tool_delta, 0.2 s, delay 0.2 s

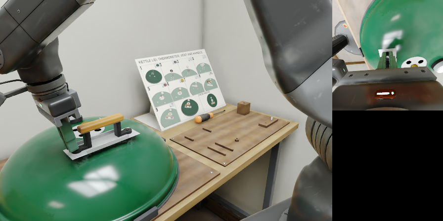R -214 253 464, 13 99 10, -67 1 74, 7. Camera 410, -1 36 93, 100 2 0

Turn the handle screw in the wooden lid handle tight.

R497506500512500583510
